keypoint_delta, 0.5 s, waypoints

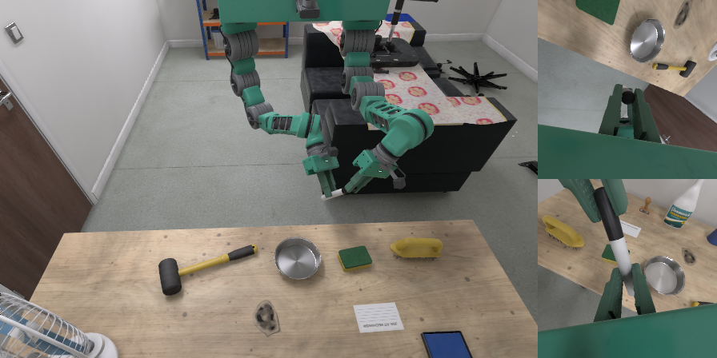R 193 719 590, 29 56 -78, -78 -34 -53, 17. L 232 662 568, -47 88 -7, -83 -46 -32, 17. Base. Camera 908, -1 73 68, 100 1 0

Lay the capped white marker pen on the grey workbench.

R503495498488493491513504509 L505492496513508508484492497
